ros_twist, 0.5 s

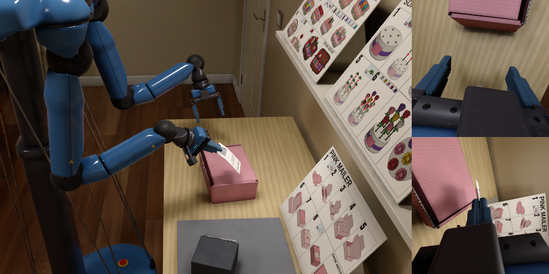R 489 -49 218, 79 30 -53, 57 -8 82, 0. L 498 263 171, 25 -33 -91, -97 -7 -24, 94. Base. Camera 321 -1268 1049, 9 84 -54, 100 -10 1

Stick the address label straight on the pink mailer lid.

right_twist: {linear: {x: 0.015, y: 0.150, z: -0.093}, angular: {x: 0.09, y: -0.25, z: 0.55}}
right_gripper: {position: 0.000}
left_twist: {linear: {x: 0.000, y: 0.000, z: 0.000}, angular: {x: 0.00, y: 0.00, z: 0.00}}
left_gripper: {position: 0.094}
cmd_vel: {linear: {x: 0.000, y: 0.000}, angular: {z: 0.000}}
